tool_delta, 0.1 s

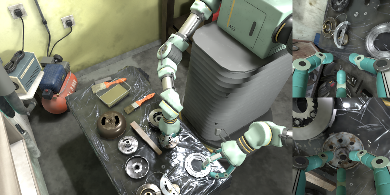R 77 994 562, 0 100 0, 71 0 -71, 34, tips 0 -25 146, 21 12 147, -22 13 146. L 213 882 363, -68 71 -20, 12 38 92, 34, tips 0 25 147, 22 -12 147, -21 -12 147. Camera 1454, -2 78 63, 100 3 0

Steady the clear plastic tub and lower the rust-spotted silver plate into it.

R500500515500500500501t500500500i500500500m500500501 L500500500500500500501t500500499i500500500m500500500
